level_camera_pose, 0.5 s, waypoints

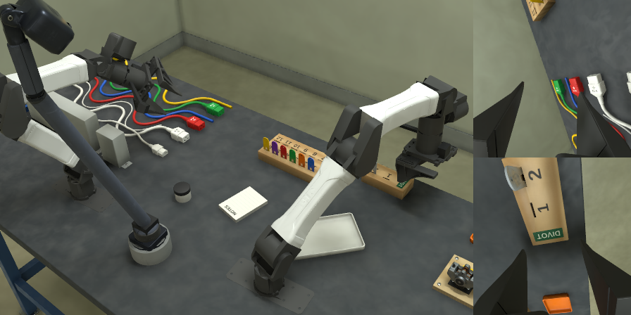R 366 994 1104, 2 100 -5, 65 2 76, 75. L -242 883 1305, 71 63 31, -66 75 -2, 75. Camera 1063, -4 64 77, 100 7 0
R591748526502600495565502576075 L440721576571563531434575498075

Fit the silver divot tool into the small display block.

R590758525486598512565500576075 L446721567577557527436569534075
